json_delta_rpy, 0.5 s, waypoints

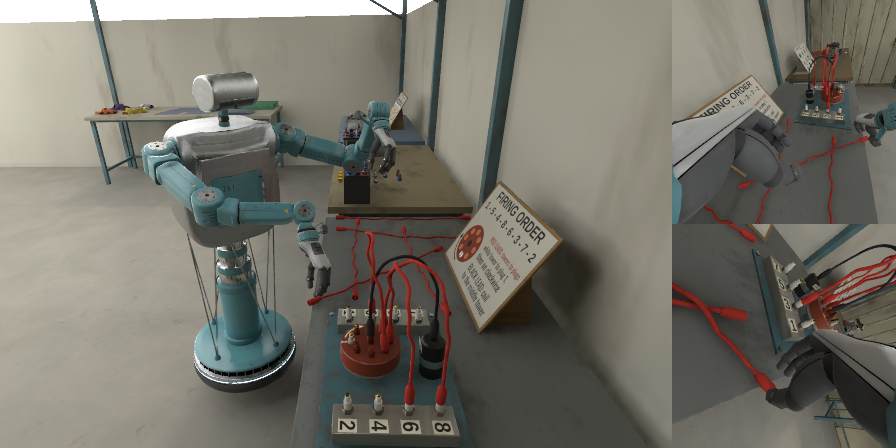R 636 -28 43, -3 -25 -97, 100 -9 -1, 32, tips 15 23 124, 21 71 126, 4 71 126. L 519 328 313, 0 -49 -87, -100 0 0, 32, tips 15 -23 124, 21 -70 126, 4 -71 125. Base. Camera 1459 -606 699, -71 57 -41, 63 77 -2

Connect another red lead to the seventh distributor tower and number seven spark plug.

{"right": {"position": {"x": 0.6, "y": 2.7, "z": -35.3}, "rotation": {"roll": -0.8, "pitch": -0.3, "yaw": 0.7}, "thumb": {"thumb_x": 0.1, "thumb_y": -0.6, "thumb_z": 0.0}, "index": {"index_x": 0.0, "index_y": 0.1, "index_z": 0.0}, "middle": {"middle_x": 0.0, "middle_y": 0.1, "middle_z": 0.0}}, "left": {"position": {"x": 0.0, "y": 0.0, "z": 0.1}, "thumb": {"thumb_x": 0.1, "thumb_y": 0.2, "thumb_z": 0.0}, "index": {"index_x": 0.0, "index_y": -0.1, "index_z": 0.0}, "middle": {"middle_x": 0.0, "middle_y": 0.2, "middle_z": -0.7}}}
